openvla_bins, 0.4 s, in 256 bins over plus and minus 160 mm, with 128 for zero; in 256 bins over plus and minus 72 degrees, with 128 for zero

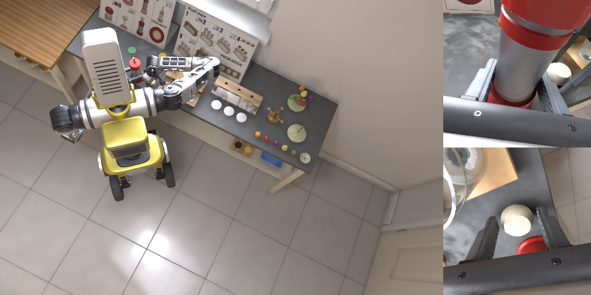R -384 -362 1877, -22 25 94, -57 75 -33, 52. L -461 -406 1855, 69 -39 61, 60 78 -17, 53. Base. Camera 1734, 14 -31 -94

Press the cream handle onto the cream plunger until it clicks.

127 129 131 128 128 128 121 128 128 128 128 128 128 84 128 128 128
